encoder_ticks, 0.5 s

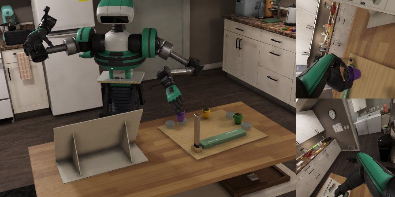R joints 79 55 -37 107 -132 86 -71, 557 -232 541, 68 51 -53, 59 -80 -2, 96, tips 15 -12 123, 21 106 124, 4 106 125, -13 107 122, -28 104 102. L joints 10 63 -13 122 22 -86 27, 436 428 163, -2 48 -88, -100 -9 -2, 27, tips 15 -16 124, 15 -73 125, 6 -45 63, -10 -42 56, -22 -41 51. Torso joints 372. Base. Camera 2175 525 983, -91 -14 -39, -13 99 -4
2942,2672,1624,3267,549,3024,1240,96,15,-12,123,21,106,124,4,106,125,-13,107,122,-28,104,102,2167,2769,1899,3437,2297,1074,2356,27,15,-16,124,15,-73,125,6,-45,63,-10,-42,56,-22,-41,51,372,0,0,2048

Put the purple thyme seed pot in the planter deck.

2940,2673,1625,3267,550,3023,1240,96,15,-12,123,21,106,124,4,106,125,-13,107,122,-28,104,102,2395,2565,1659,3446,2182,908,2348,12,16,-30,122,16,-59,122,6,-45,63,-11,-43,56,-21,-41,51,373,0,0,2048
